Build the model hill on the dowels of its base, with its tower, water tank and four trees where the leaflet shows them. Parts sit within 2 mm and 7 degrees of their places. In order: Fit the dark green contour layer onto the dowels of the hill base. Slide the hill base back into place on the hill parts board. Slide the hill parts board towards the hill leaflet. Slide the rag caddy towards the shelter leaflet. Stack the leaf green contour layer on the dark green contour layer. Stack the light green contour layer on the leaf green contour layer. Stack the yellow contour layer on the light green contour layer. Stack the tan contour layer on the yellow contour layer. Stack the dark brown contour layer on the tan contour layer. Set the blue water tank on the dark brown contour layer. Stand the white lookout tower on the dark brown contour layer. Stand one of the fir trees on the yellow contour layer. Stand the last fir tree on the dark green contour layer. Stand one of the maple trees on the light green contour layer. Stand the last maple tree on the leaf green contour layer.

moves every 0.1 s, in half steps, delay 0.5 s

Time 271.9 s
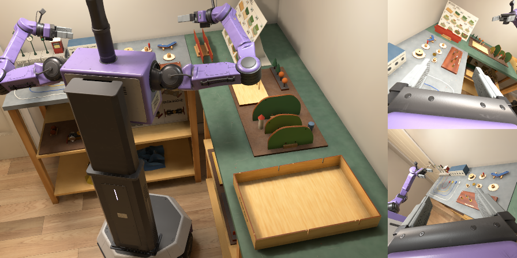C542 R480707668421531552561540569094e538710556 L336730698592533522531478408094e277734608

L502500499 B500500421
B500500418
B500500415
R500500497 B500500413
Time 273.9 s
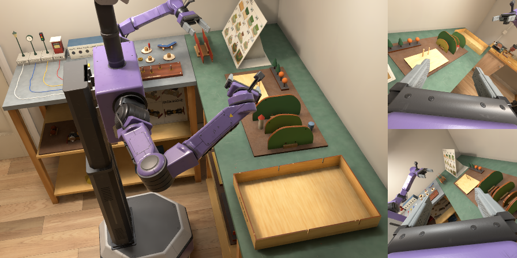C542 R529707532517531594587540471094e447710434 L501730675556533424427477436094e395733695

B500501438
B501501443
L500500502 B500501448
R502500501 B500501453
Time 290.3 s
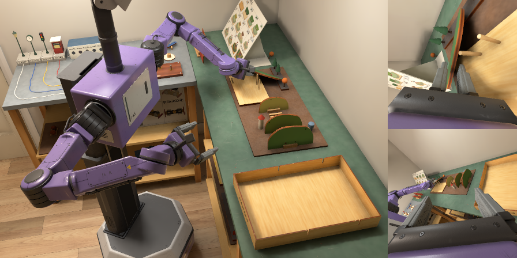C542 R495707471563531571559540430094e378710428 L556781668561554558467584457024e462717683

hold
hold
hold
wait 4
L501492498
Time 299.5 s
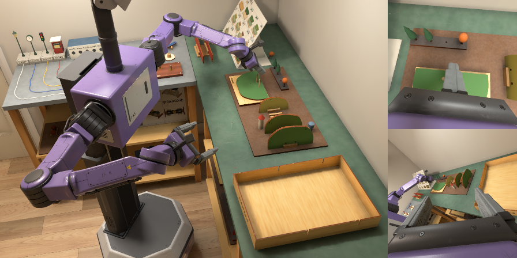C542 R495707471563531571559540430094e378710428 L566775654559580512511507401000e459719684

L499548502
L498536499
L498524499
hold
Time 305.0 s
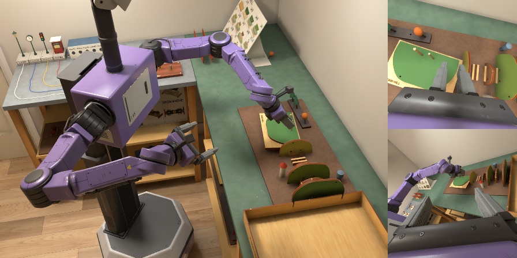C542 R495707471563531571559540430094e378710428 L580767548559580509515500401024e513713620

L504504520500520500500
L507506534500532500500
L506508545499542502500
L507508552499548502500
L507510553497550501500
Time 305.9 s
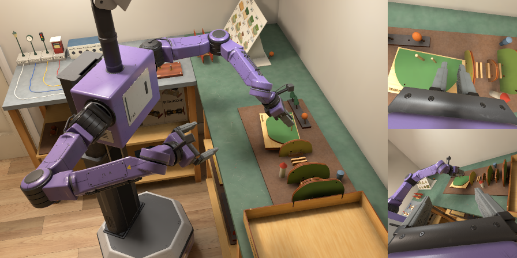C542 R495707471563531571559540430094e378710428 L581768554559581497496500400024e512715630

L505512557499552502500
L506510555499552502500
L506512555497552501500
L505512553497552501500
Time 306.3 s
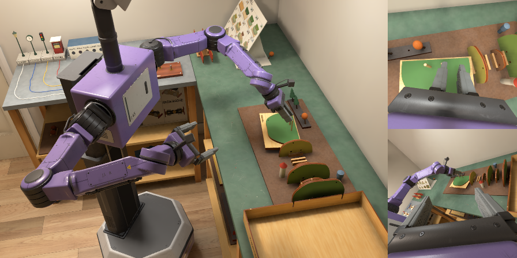C542 R495707471563531571559540430094e378710428 L582769562555581481469499405024e507717643

L506514551497552501500
L505516546500550500500
L507518538500548500500e491516511
L506520527498546499500
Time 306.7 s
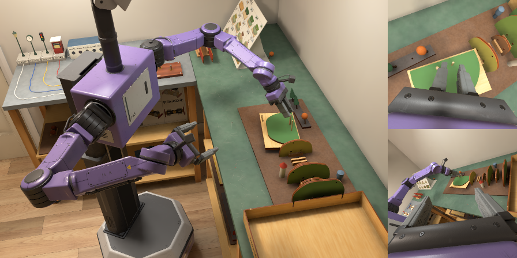C542 R495707471563531571559540430094e378710428 L583771570547582467445498416024e502718652

L506522516498538499500
L505522504497530501500
hold
L501510498500510500500
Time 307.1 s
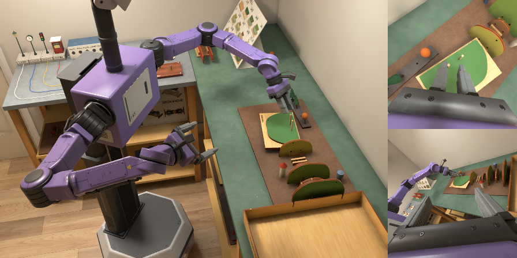C542 R495707471563531571559540430094e378710428 L584774578537582456426497433024e500719656

hold
L500500500
hold
hold
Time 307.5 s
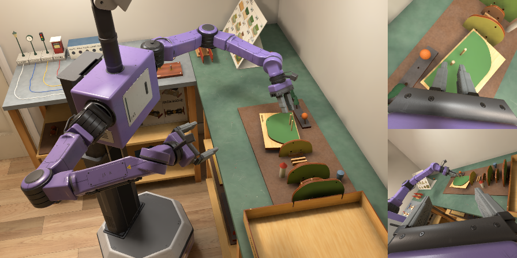C542 R495707471563531571559540430094e378710428 L585777579528581449415496447024e500722655

L506516492
L510532483
L514548473
L516552470
L515548472502500501500
L513538477
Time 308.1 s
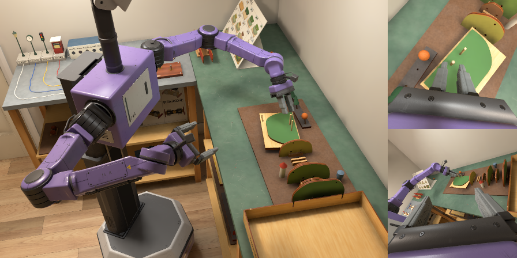C542 R495707471563531571559540430094e378710428 L585777579527581449414497449024e501722654

L507526484
hold
hold
hold
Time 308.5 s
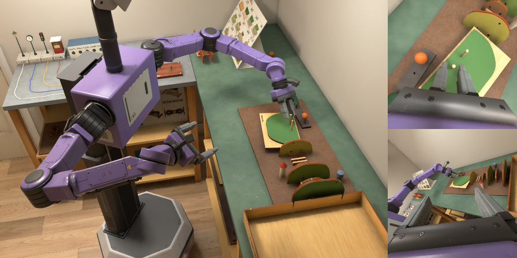C542 R495707471563531571559540430094e378710428 L587784575527581449414497449024e503725649

hold
L500500500500500500476
hold
hold
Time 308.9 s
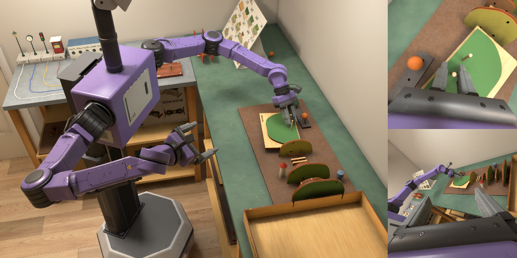C542 R495707471563531571559540430094e378710428 L588788573527582449414497449024e505726647

hold
L498494504
L492486507500498500500
L483484514502494501500
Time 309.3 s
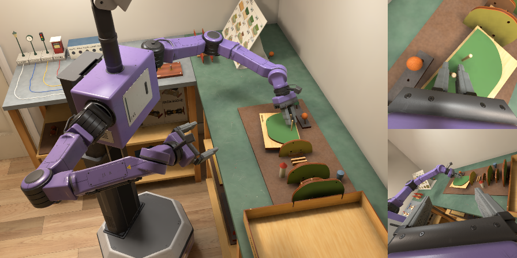C542 R495707471563531571559540430094e378710428 L588788573527582449414497449012e505726647

L472484523502488501500
L464490527504484502500
L459494532506482501500
L457496533506482501500
L457498533506482501500
L459502532505484502500
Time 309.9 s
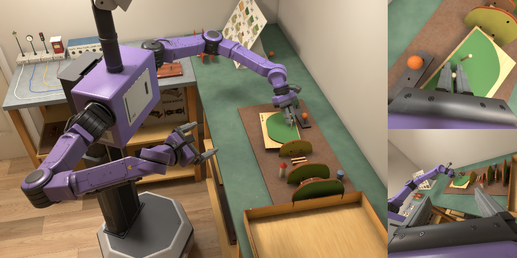C542 R495707471563531571559540430094e378710428 L587787574528582451415497448012e503725649

L464510527
L470514522501492503500
L480518515
L488516508
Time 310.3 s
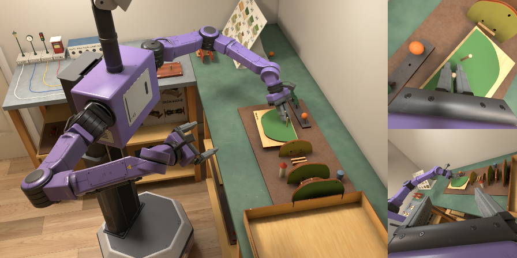C542 R495707471563531571559540430094e378710428 L581786579532584456420499440012e499723656

hold
L496508500502500501512
hold
hold
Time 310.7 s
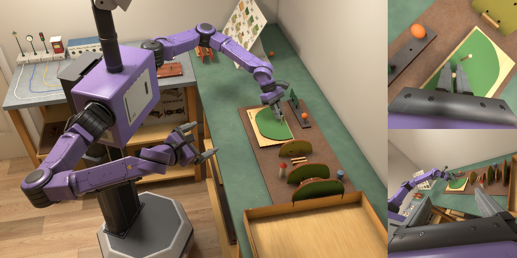C542 R495707471563531571559540430094e378710428 L576788583535585460424500435012e496722660

hold
hold
hold
L491478511
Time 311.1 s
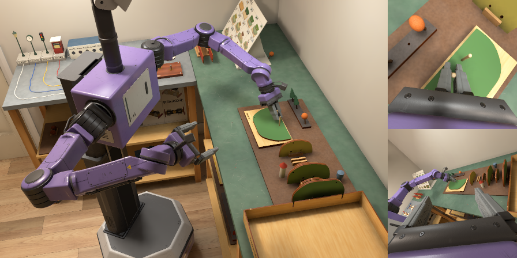C542 R495707471563531571559540430094e378710428 L575789584534585460425499434023e496722660

L481452522
L469422534
L466404531500496500512
L475410497500482500500
L494424455500468500500
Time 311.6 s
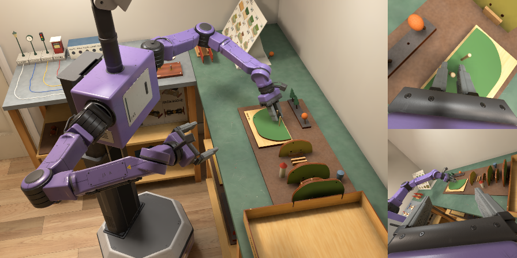C542 R495707471563531571559540430094e378710428 L575789584534585460424500434024e496722661

Re498500499 L509442416500456500500e546492453
L520454397500450500500e563496429
L522460387500446500500
L519464386500446500500
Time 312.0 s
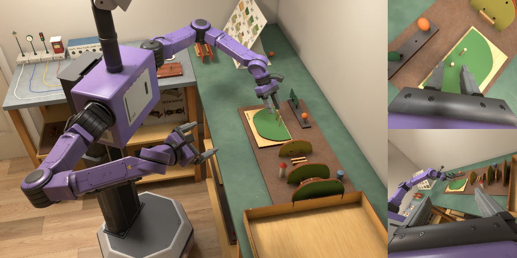C542 R495707471563531571559540430094e378710428 L571777588535585461426500433036e491719666

L516468382500446500500
L510474380500446500500
L506482375500446500500
L501490371500446500500
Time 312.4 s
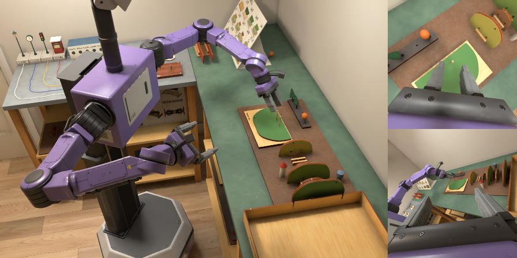C542 R495707471563531571559540430094e378710428 L572769575543585470443500418036e498717658

L492498367500446500500
L486508366500448500500
L479516366500450500500
L479526372500454500500
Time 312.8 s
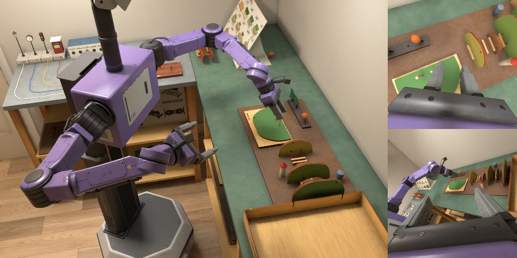C542 R495707471563531571559540430094e378710428 L574765557549586484469500405036e508715641

L491544393501462498500
L508564418500470500500
L529580454
L541588481500490500500
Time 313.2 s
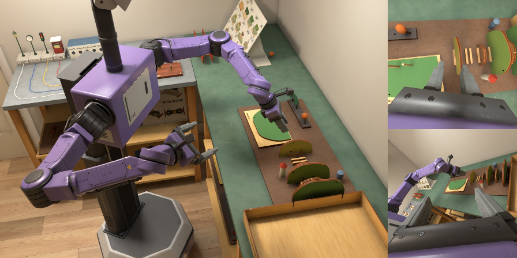C542 R495707471563531571559540430094e378710428 L573766537551586498496500400036e514713617

L545582498
L540568505
L526544505
L515524505
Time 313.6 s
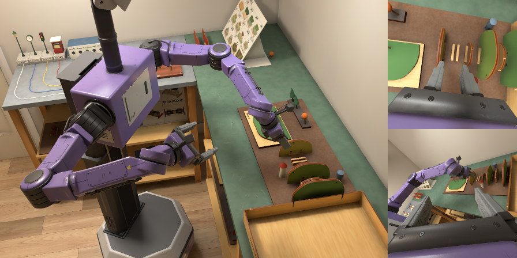C542 R495707470563531571559540430094e378710428 L573773523551586507514500401036e511717596

hold
hold
hold
hold
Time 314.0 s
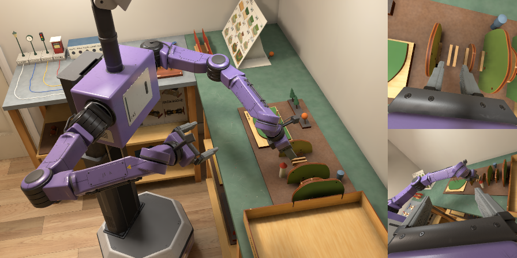C542 R495707471563531571559540430094e378710428 L579784523550586508516500401036e509723589

L510516502
L520530505
L528544506
L530546507
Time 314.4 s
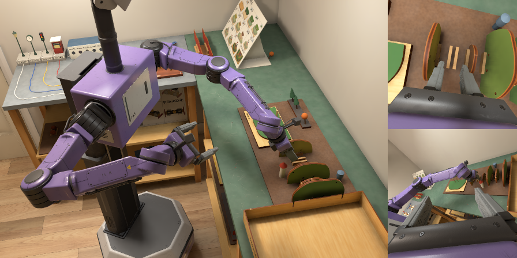C542 R495707471563531571559540430094e378710428 L580786523551586508515500401036e509724589

L526544505
L521534503
L513524501
hold
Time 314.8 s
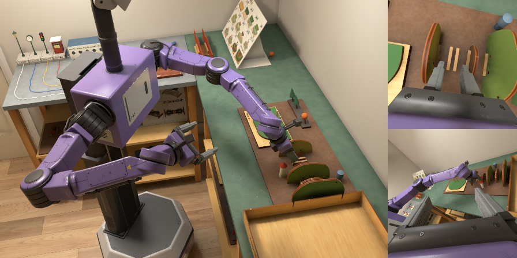C542 R495707471563531571559540430094e378710428 L582789523551586508515500401036e508726587

hold
hold
hold
L500500500500500500464
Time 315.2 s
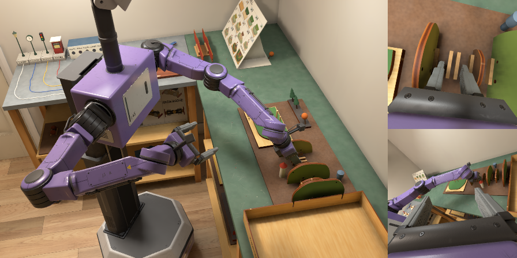C542 R495707471563531571559540430094e378710428 L586795524550586508515500401036e506730583

hold
hold
hold
L499500508
L496500523
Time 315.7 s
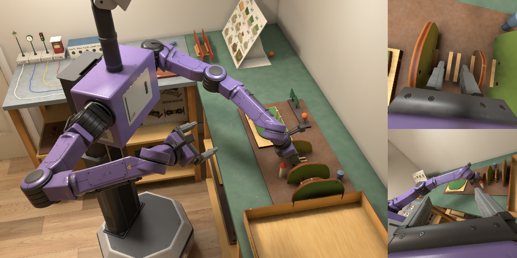C542 R495707471563531571559540430094e378710428 L586795524551586508515500401036e505730582

L494500539
L491500553
L491500564499500502500
L492498571
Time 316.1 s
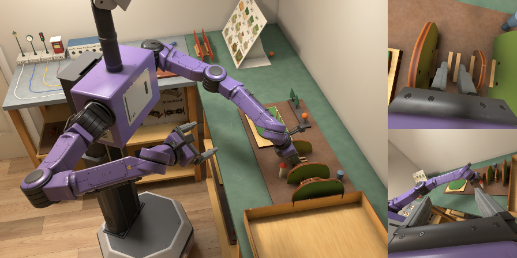C542 R495707471563531571559540430094e378710428 L586795524551586508515500401025e505730582

L493498569e519498579
R499498506 L495496561
L497496547
hold
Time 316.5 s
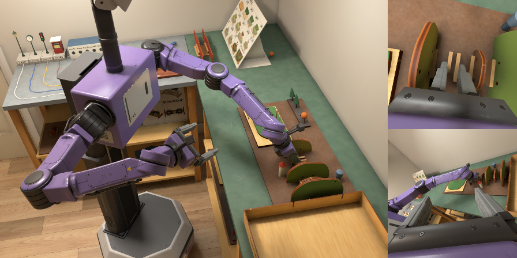C542 R495708469563530571559541430094e378710428 L585795527551586508515500401025e509729591

R497498503
L499496513
hold
hold
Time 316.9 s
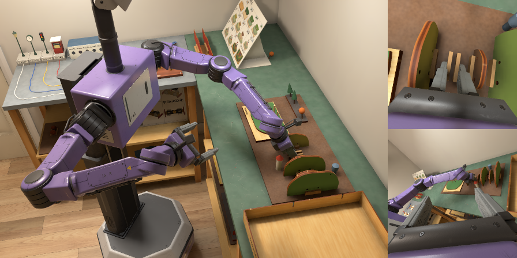C542 R495707470563531571559540430094e378710428 L584796535550586507514500401025e511729601

hold
L498496523
L494496541
L490496566
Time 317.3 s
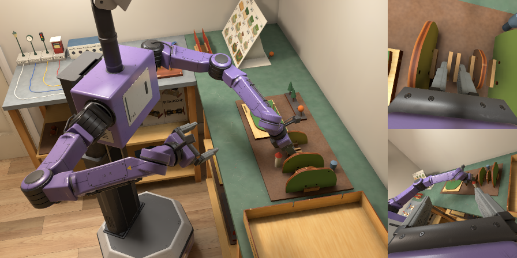C542 R495707471563531571559540430094e378710428 L584796538550586507514500401025e512729603

L488496585
L487496597
L487496602
L485496601
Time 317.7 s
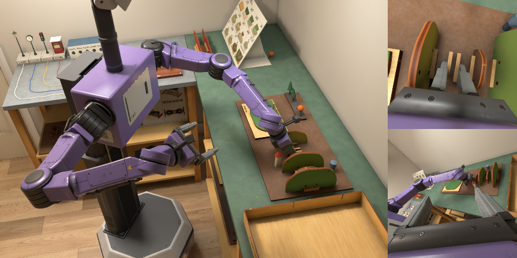C542 R495707470563531571559540430094e378710428 L584796538550586507514500401025e512729605

L486496599
L484496598
L483496600
L485498601
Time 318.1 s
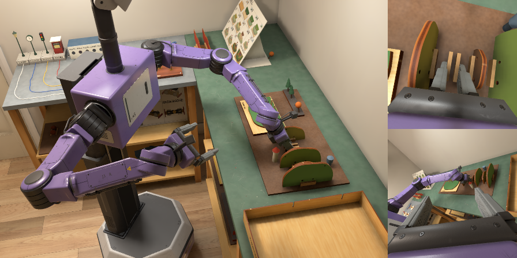C542 R495707470563530571559541430094e378710428 L582796548550586507514500401025e513728617

L485498601
L485498601
L483498600
L483498600
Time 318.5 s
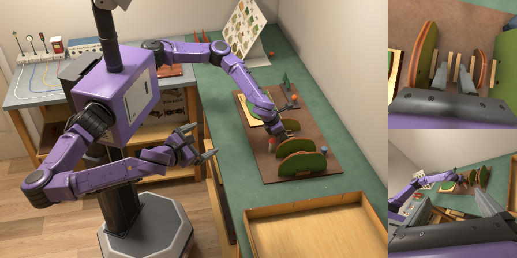C542 R495707470563530571559541430094e378710428 L580796561550586507513500401025e511726630

L483498600
L486498595
L485498587
L489498572
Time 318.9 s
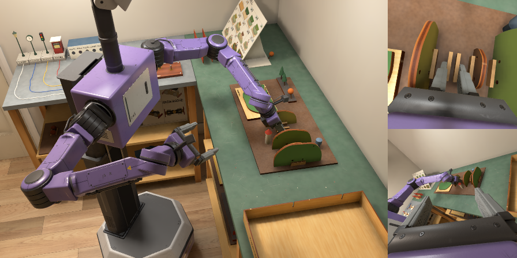C542 R495707470563530571559541430094e378710428 L578796574550586507513500401025e507725642

L491498559
Le482502525
L497498527500496500511
hold
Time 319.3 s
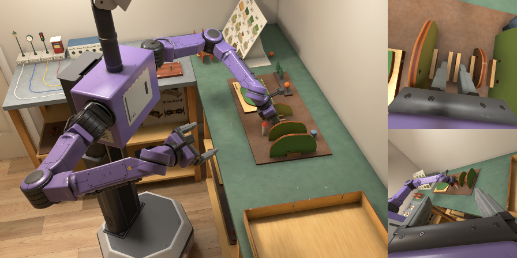C542 R495707470563530571559541430094e378710428 L575796587550586507514500401025e502724652

hold
hold
hold
hold
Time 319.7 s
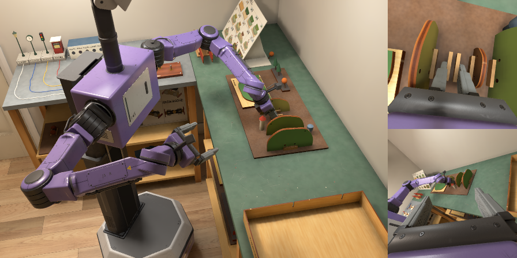C542 R495707470563530571559541430094e378710428 L574796594550586507514500401025e499723656

R499500497 L501500498
hold
L501500498
hold
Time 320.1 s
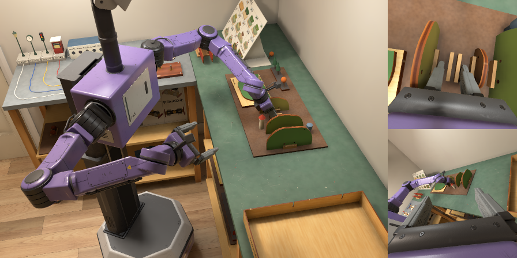C542 R495707471563531571559540430094e379710428 L574796596550586507515500401036e499724657

R499500502 L499500502
hold
hold
R519522497494504504460
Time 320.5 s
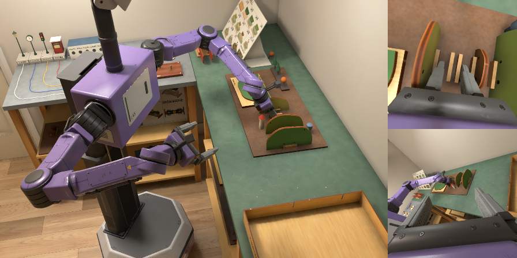C542 R495707471563531571559540430094e378710428 L574796596550586507515500401036e499724656

R540548494488508508460
R566580490478514514460
R584604485472518518476
R595618484467522520500
R599624481464522521500
R601626480464524521500
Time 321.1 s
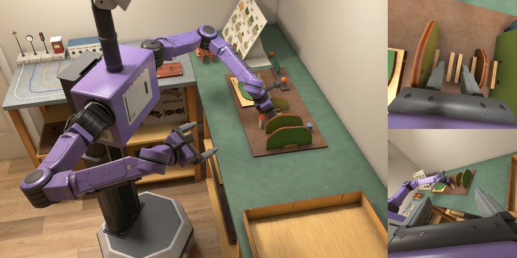C542 R495708470564532570558540429074e379709428 L574796596550586507515500401036e499724656

R599626479463524523500
R600626477462524522500e622436531
R599626479462524522500e631440541
R599624479462524520500e638446554
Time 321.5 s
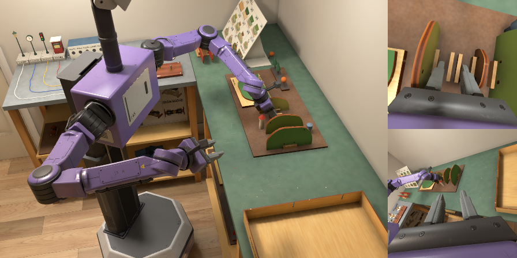C542 R507723468565546560549535420034e390702428 L574796596550586507515500401036e499724656

R597622480465524519500e642458564
R593620483468522518500e643474573
R590616486471518515500
R585612492475516513500
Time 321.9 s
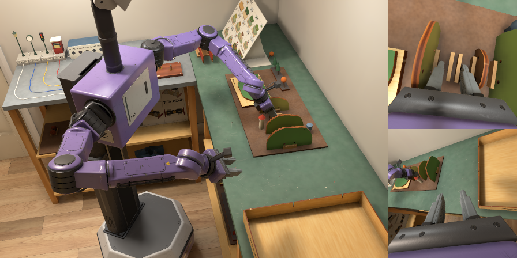C542 R522742465565564542535524410034e407693431 L574796596550586507515500401036e499724656

R578604498480512511500
R563588502486510507500
R549568504489506504500
R531544503
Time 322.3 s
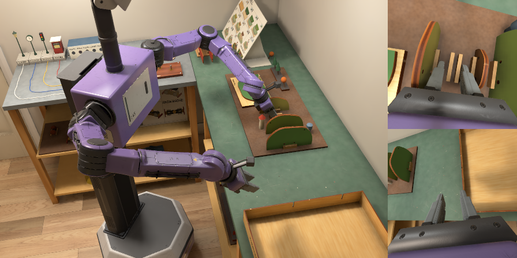C542 R537760462561576523523510403034e428689440 L574796596550586507515500401036e499724656

hold
R506510501
hold
hold
